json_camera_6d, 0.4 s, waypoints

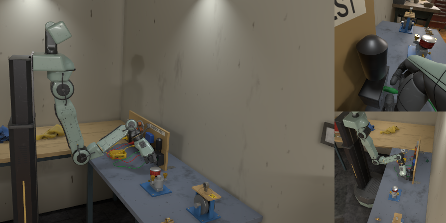R -87 307 1966, 27 79 55, 42 41 -81, 13, tips 20 33 128, 24 78 131, 8 53 81, -13 50 72. Base. Camera 830, 7 -97 -24
{"arm": {"position": [-0.087, 0.307, 1.966], "rotation": [0.864, -0.450, 0.225, 0.424, 0.411, -0.807], "gripper": 0.013, "thumb": [0.020, 0.033, 0.128], "index": [0.024, 0.078, 0.131], "middle": [0.008, 0.053, 0.081], "ring": [-0.013, 0.050, 0.072]}, "base": [0.000, 0.000, 0.000]}

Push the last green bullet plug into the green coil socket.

{"arm": {"position": [-0.093, 0.297, 1.957], "rotation": [0.861, -0.452, 0.232, 0.432, 0.410, -0.803], "gripper": 0.011, "thumb": [0.022, 0.035, 0.128], "index": [0.023, 0.078, 0.130], "middle": [0.008, 0.053, 0.088], "ring": [-0.013, 0.048, 0.079]}, "base": [0.000, 0.000, 0.000]}
